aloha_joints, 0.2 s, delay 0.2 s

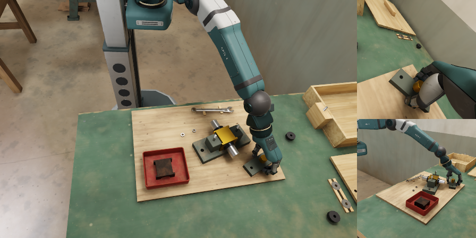R joints 60 74 47 22 -1, 457 -664 28, -1 0 -100, 51 -86 0, 42, tips 15 17 125, 21 74 125, 4 74 126. Torso joints 694. Base. Camera 114 -972 725, 7 57 -82, 100 -3 7
[1.050, 1.288, 0.821, 0.387, -0.014, 0.44, 0.015, 0.017, 0.125, 0.021, 0.074, 0.125, 0.004, 0.074, 0.126, 0.694, 0.000, 0.000, 0.000]

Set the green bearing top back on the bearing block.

[1.051, 1.285, 0.827, 0.384, -0.014, 0.24, 0.017, 0.045, 0.117, 0.020, 0.056, 0.121, 0.005, 0.062, 0.122, 0.694, 0.000, 0.000, 0.000]
